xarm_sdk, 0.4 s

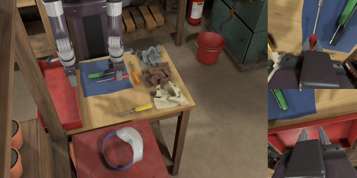R 480 -168 911, -1 0 -100, 100 1 -1, 43. L 462 58 861, 1 0 -100, -100 -1 -1, 22. Base. Camera 1479 -89 1874, -66 15 -74, 25 97 -3
right.set_servo_cartesian([479.5, -168.4, 911.0, -179.4, 0.0, 90.4])
right.set_gripper_position(385)
left.set_servo_cartesian([462.5, 58.1, 861.5, -179.7, 0.0, -89.7])
left.set_gripper_position(198)
base.move(0.0, 0.0, 0.0)

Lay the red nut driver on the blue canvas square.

right.set_servo_cartesian([479.6, -168.2, 911.0, -179.6, -0.1, 90.4])
left.set_servo_cartesian([404.6, 34.8, 852.3, -180.0, -0.1, -89.7])
left.set_gripper_position(155)
base.move(0.1, 0.0, 0.0)
